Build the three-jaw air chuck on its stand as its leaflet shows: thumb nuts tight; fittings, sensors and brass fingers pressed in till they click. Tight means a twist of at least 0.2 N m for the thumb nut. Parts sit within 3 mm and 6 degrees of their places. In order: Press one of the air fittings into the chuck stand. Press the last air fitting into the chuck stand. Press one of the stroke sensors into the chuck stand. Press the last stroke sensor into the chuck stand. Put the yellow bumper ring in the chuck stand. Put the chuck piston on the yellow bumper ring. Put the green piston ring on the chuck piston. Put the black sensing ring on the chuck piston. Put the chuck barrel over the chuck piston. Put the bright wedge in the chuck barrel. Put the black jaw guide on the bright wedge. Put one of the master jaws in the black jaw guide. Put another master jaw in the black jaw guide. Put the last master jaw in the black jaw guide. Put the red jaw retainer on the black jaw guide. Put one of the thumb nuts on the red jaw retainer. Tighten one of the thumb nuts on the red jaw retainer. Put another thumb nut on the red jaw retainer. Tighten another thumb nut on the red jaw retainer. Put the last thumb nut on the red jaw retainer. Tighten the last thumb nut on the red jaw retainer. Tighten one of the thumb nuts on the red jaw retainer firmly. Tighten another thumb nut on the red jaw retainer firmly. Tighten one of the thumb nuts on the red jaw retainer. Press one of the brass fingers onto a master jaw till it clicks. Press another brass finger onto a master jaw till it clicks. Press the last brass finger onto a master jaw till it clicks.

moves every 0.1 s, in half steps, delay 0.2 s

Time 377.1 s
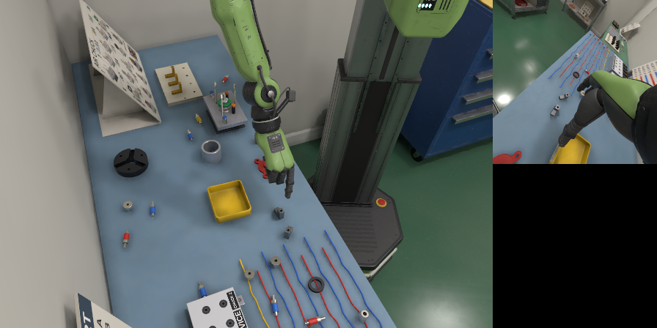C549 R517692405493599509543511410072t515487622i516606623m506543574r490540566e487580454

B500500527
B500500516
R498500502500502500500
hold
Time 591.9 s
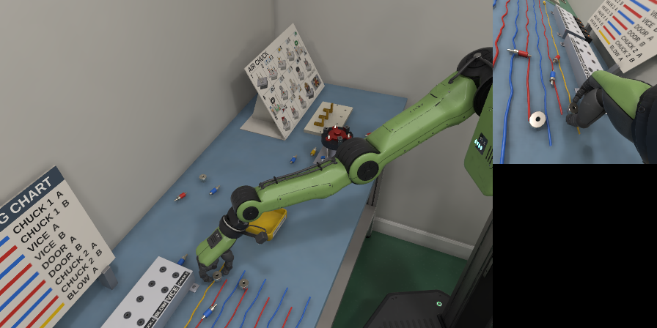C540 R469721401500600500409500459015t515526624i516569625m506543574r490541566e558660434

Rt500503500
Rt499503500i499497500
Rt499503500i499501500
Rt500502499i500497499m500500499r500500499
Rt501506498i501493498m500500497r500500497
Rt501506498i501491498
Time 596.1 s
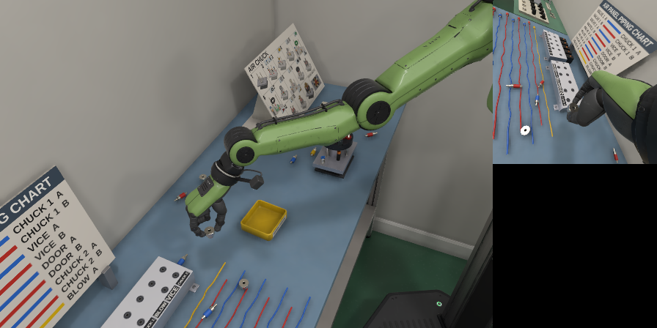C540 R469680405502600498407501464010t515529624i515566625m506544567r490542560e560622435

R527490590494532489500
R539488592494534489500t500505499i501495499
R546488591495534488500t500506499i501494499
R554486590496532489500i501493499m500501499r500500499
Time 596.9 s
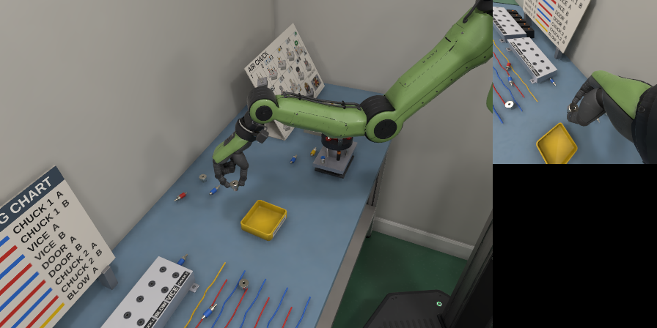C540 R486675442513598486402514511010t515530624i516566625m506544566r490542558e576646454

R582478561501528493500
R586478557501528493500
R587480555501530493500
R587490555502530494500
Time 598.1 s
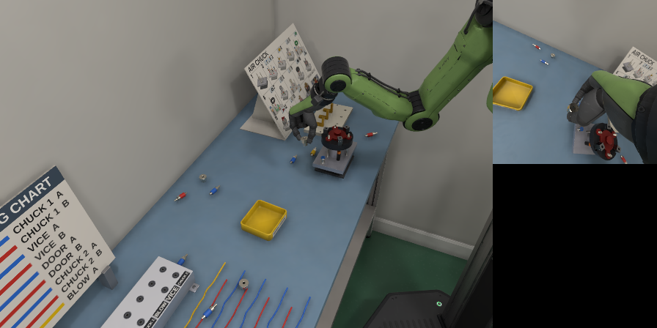C540 R535677483507599486432515572011t515530624i515566625m506545563r489543556e615659487

R556522560512522505500t500504499m500500503r500500503
R550516552510518504500
R542512543509514505500
R535508533507512504500
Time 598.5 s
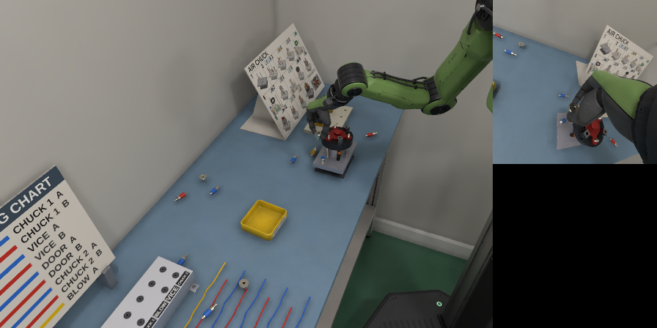C540 R547683497502600493446507584010t515530624i515566625m506544567r490542559e630655500

R527506524506508502500
R515502513
R506500505502502501500
hold
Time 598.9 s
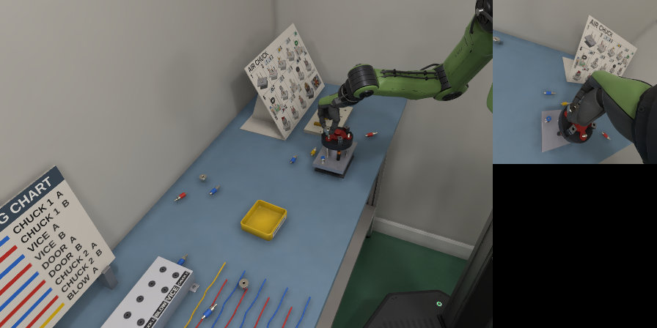C540 R553684503499600497452503588010t515530624i515566625m507544567r490542560e636651505

hold
hold
R498502499500496500500
R500508497502488501500
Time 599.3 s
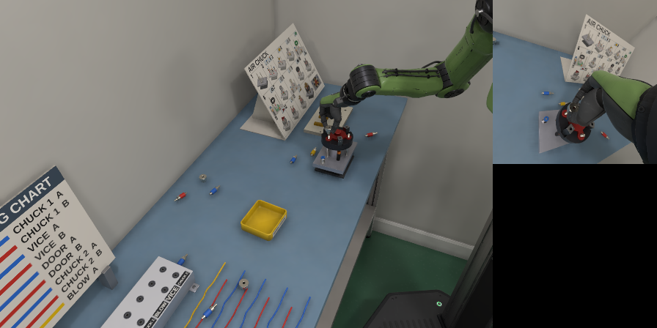C540 R554684504499600497452502588010t515530624i515566625m507544567r490542560e637651506

R501510498503484503500
R503510500502486501500
R500512500502490501500
R500512500500494500500
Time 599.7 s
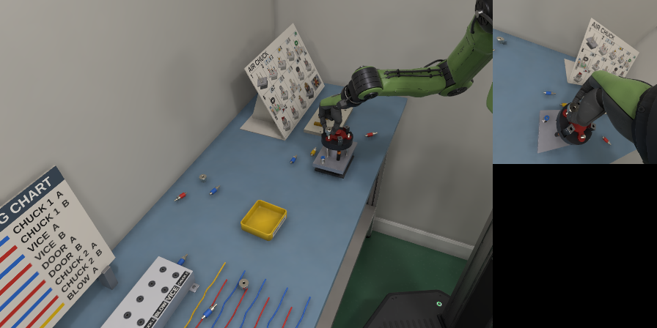C540 R554686504498600499445500584010t515530624i515566625m507544567r490542560e639650507

R500512500500494500500
R500510497
hold
Rt499506499i501496499r500499500
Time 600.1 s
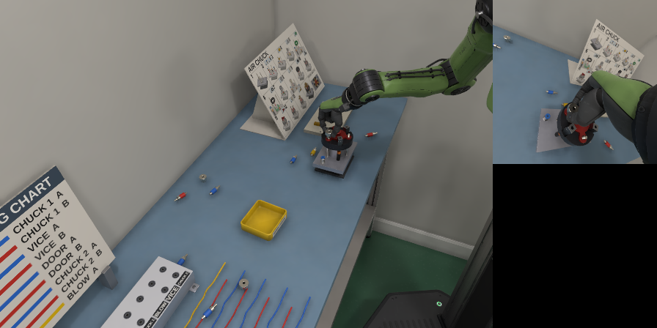C540 R554688504498600499441500581011t515529624i515565625m507544567r490542560e641649507

Ri501494499
Rt499507499m500500499r500500499
Rt501505499i501495499m500500501r500500501
Rt500496500i500504500m500500502r500500502
R500502503t499495500i501505500m500500504r500500503
Rt494496500i506503500r500500503
Rt488501500i512499500m500500503r500500503
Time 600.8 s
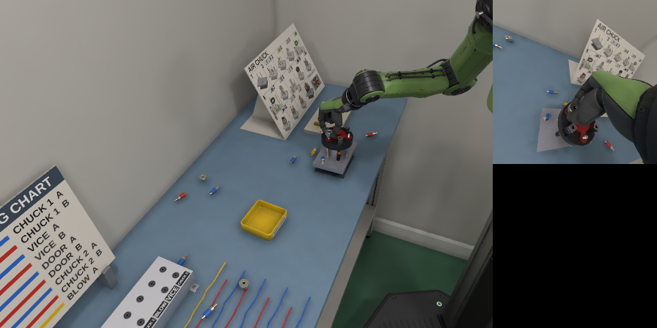C540 R554689504498600499441500581012t515528624i516567625m507544568r490541561e641649507

Rt485506500i514494500
Rt489508500i510492500m500500502r500500502
Rt496509499i503492499
Rt504510499i497490498
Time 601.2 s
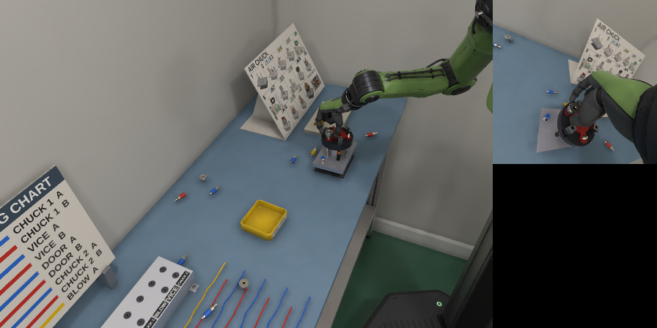C540 R554689504498600499441500581011t502529625i529566625m507544572r490541565e641649507

Rt508511499i494490497m500501501r500500501
Rt509506500i495493498
Rt509506500i496495499
Rt509505499i495496498m500500501
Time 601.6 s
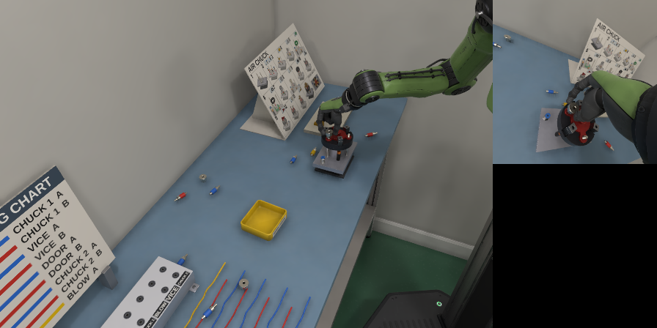C540 R554689504498600499441500581001t501535624i529558624m507544573r490541566e641649507

Rt510505499i494496498
Rt511505498i494496497r500500501
Rt512507498i494495498
Rt512508497i494494498
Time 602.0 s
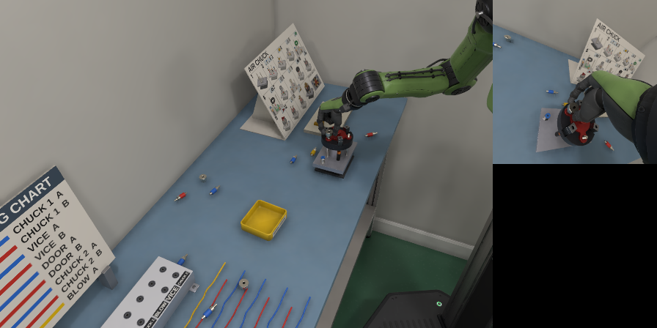C540 R554689504498600499441500581004t503533624i525560625m507545574r490541566e641649507

Rt512509497i495493498
hold
Rt504500500i497502500
Rt502497500i498505500
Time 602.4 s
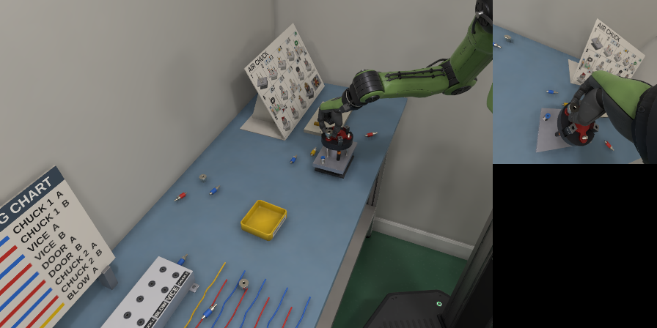C540 R554689504498600499441500581010t512529625i517564625m506545574r490541567e641649507

Rt501496500i499506500
Rt497497500i503504500
Rt490500500i510500500
Rt484505500i514495500
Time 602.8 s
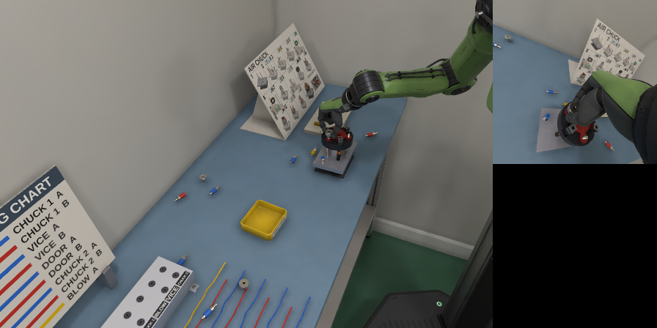C540 R554689504498600499441500581016t516526625i515569625m507545574r490541567e641649507

Rt485508500i514493500
Rt492509499i507492499
Rt501510499i500491499
Rt507511499i494489498
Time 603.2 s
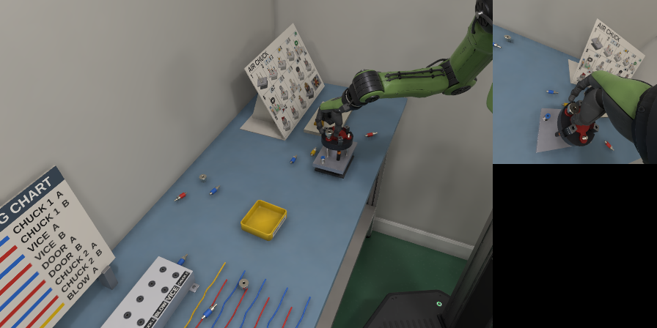C540 R554689504498600499441500581011t502529625i529565625m507545574r490541567e641649507

Rt509507500
Rt509506499i496495498
Rt509505499i496496498
Rt510505499i495496498
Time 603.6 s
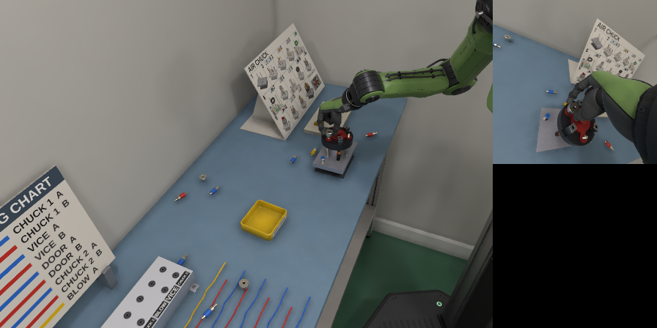C540 R554689504498600499441500581001t501536624i528558625m507545574r490541567e641649507

Rt511505498i494496497
Rt512506498i494495498
Rt512507497i494495497
Rt511509498i494493498
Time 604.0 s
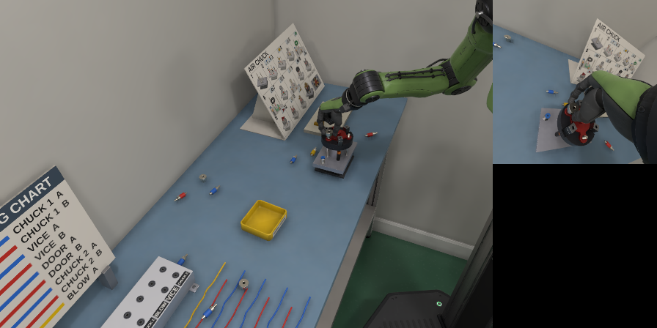C540 R554689504498600499441500581005t505533624i525561625m507545574r490541567e641649507

Rt510510497
Rt505500500i496502501
Rt503498499i498504500
Rt502496500i499506500
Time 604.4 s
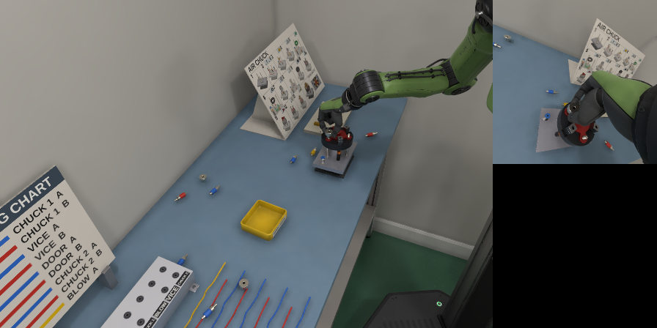C540 R554689504498600499441500581010t513529625i516564625m507545574r490541567e641649507

Rt499497500i501504500
Rt493499500i507502500
Rt486503500i513497500
Rt484507500i515493500
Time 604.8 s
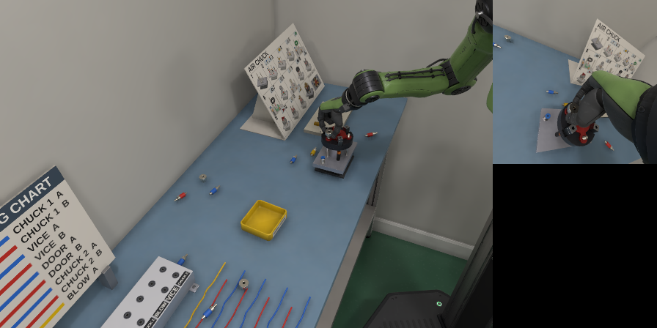C540 R554689504498600499441500581016t516526624i515569625m507545574r490541567e641649507

Rt489508500i510492500
Rt498509500i502491499
Rt506510499i496490498
Rt509511499i494490497
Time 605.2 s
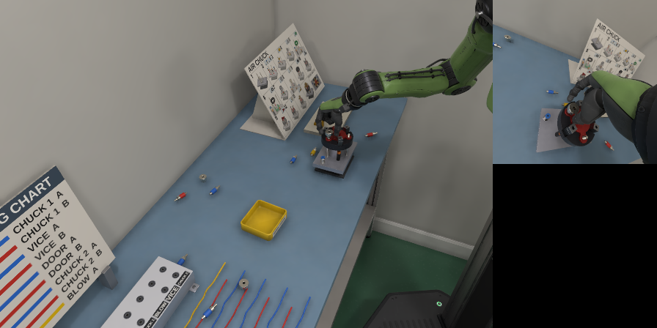C540 R554689504498600499441500581009t500531625i531564626m507545574r490541567e641649507

Rt509506499i496494498
R498500499i496495498
Rt509505499i495496498
Rt510505499i494496498
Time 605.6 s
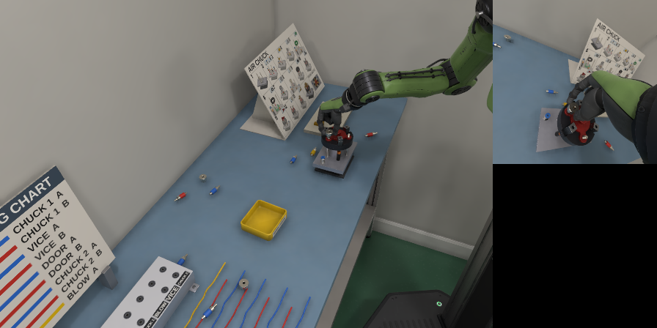C540 R554689504498600499441500581001t502535624i528558625m507545574r490541567e641649507

Rt512506498i494496497
Rt512507497i493495497
Rt512508497i494494497
Rt511509497i495493498
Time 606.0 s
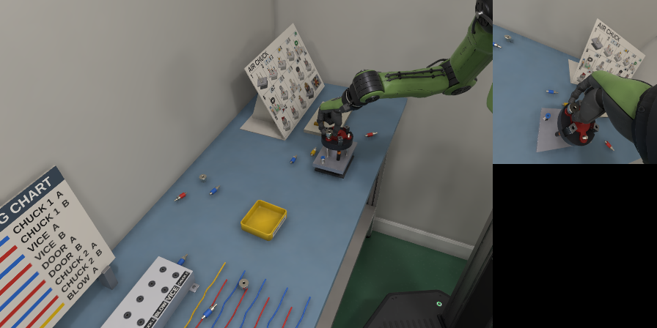C540 R554689504498600499441500581007t506532624i522562625m507545574r490541567e641649507

hold
Rt504499500i498503501
Rt503496500i499505500
Rt501495500i499505500
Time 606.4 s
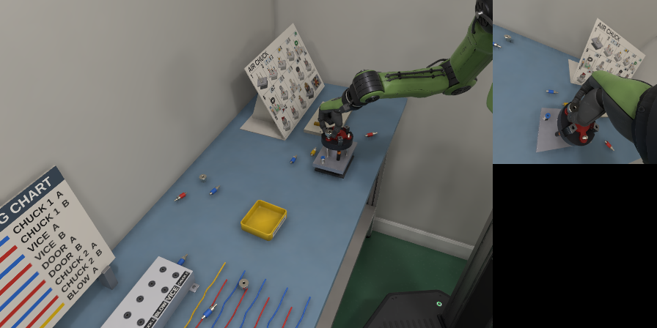C540 R554689504498600499441500581010t515530624i515564625m507545574r490541567e641649507

Rt495497500i504503500
Rt488501500i511500500
Rt483506500i515495500
Rt486508500i513493500
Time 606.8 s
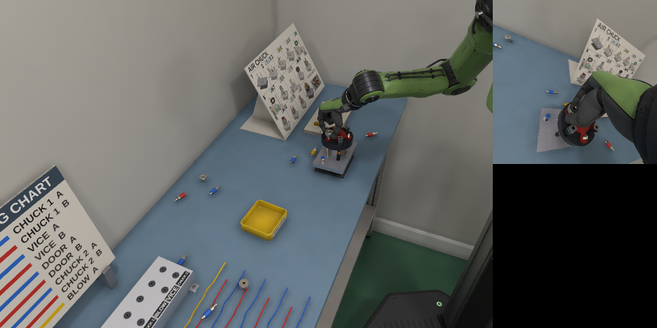C540 R554689504498600499441500581017t516525624i515569625m507545574r490541567e641649507

Rt494509499i505492499
Rt503510499i498490498
Rt508511499i494489498
Rt509507500i495493499
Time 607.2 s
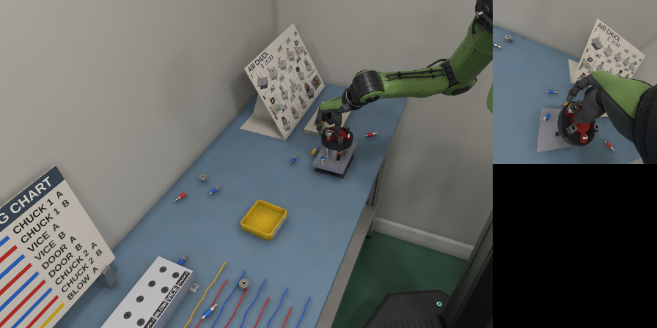C540 R554689504498600499441500581007t499532624i531563625m507545574r490541567e641649507

Rt509506500i496495499
Rt510505499i496496498
Rt510505498i495496497
Rt511506498i494496497
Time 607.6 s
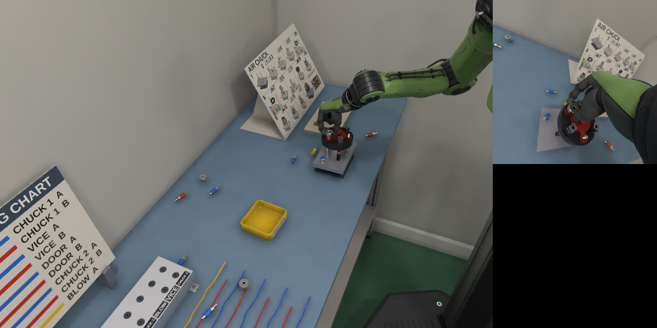C540 R554689504498600499441500581002t502535625i527558625m507545574r490541567e641649507

Rt511507498i493495498
Rt512508498i494494498
Rt511509497i495493498
Rt509510497
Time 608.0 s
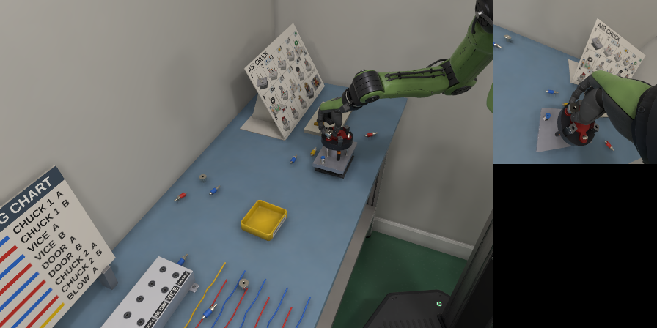C540 R554689504498600499441500581008t508531625i521563625m507545574r490541567e641649507

Rt505500499i497502500
Rt503497500i498505500
Rt502496500i498506500
Rt498497500i502504500
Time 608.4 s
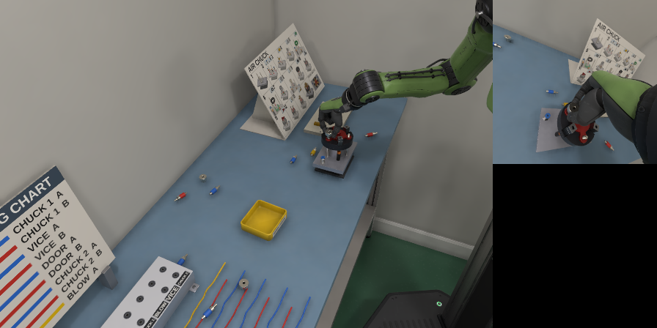C540 R554689504498600499441500581011t515529624i515565625m507545574r490541567e641649507

Rt491499500i508501500
Rt485504500i514496500
Rt484507500i514493500
Rt491509500i509492500
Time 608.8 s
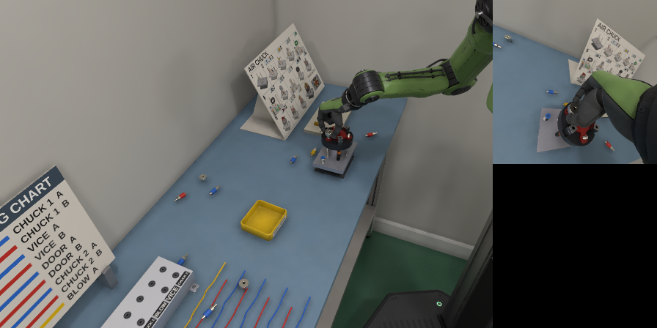C540 R554689504498600499441500581016t511526624i520569625m507545574r490541567e641649507

Rt499509499i501491499
Rt507511499i496490498
Rt509510498i494490497
Rt509506499i496495498
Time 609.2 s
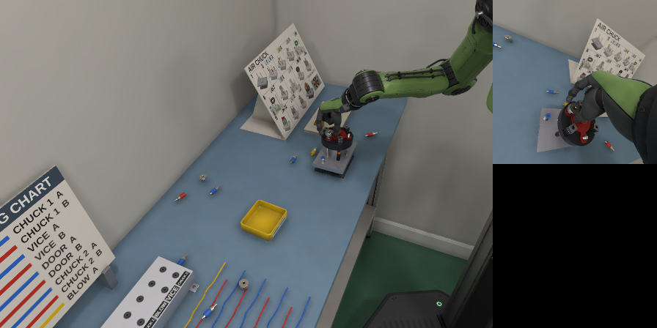C540 R554689504498600499441500581002t500535624i530559625m507545574r490541567e641649507

Rt509505499i496496498
Rt510505499i495496498
Rt511505499i494496498
Rt511506498i493496498
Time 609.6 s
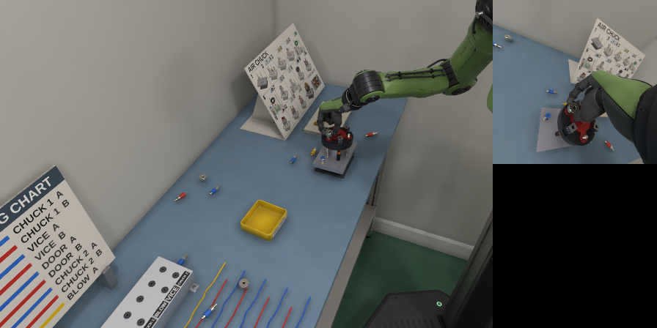C540 R554689504498600499441500581002t502535624i527558625m507545574r490541567e641649507

Rt512507498i494495498
Rt511509497i494493497
Rt510510497
hold
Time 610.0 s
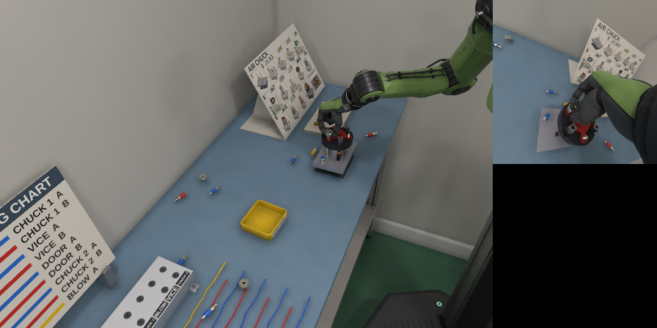C540 R554689504498600499441500581009t510530624i520563625m507545574r490541567e641649507

Rt504498499i498503500
Rt503496499i499506500
Rt500496500
Rt493498500i505503500
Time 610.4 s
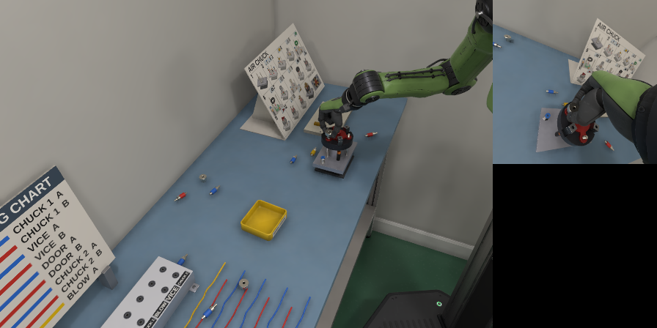C540 R554689504498600499441500581012t516528624i515565625m507545574r490541567e641649507

Rt487502500i512499500
Rt484506500i515494500
Rt488508500i512492500
Rt496509500i504491499
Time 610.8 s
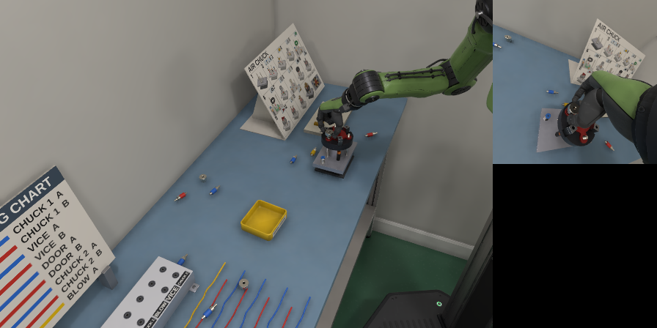C540 R554689504498600499441500581016t510526624i520569625m507545574r490541567e641649507

Rt504510500i497490499
Rt508511499i494490498
Rt509507500i495494499
Rt509506499
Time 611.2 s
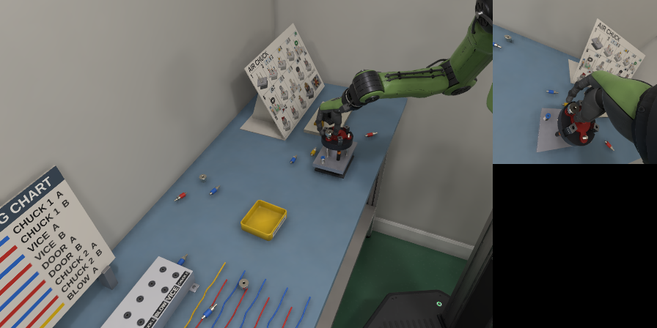C540 R554689504498600499441500581001t500535624i529558624m507545574r490541567e641649507

Rt509505499i495496498
Rt510505498i494496497
Rt511506498i493496497
Rt512507498i494495498
